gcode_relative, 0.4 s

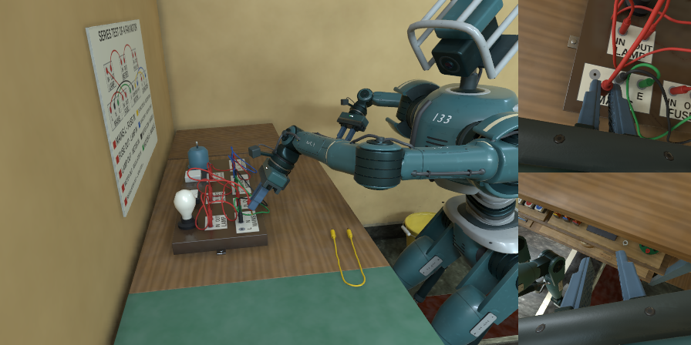R 189 -517 82, 57 41 -71, 59 -81 1, 28. L 583 -14 103, 58 0 -81, 0 -100 0, 11. Base. Camera 641 956 595, -8 -92 -38, -99 10 -5

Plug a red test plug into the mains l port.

T2 G91 G1 X20.7 Y11.3 Z-15.5 A-0.4 B-7.0 C0.4 S0.0
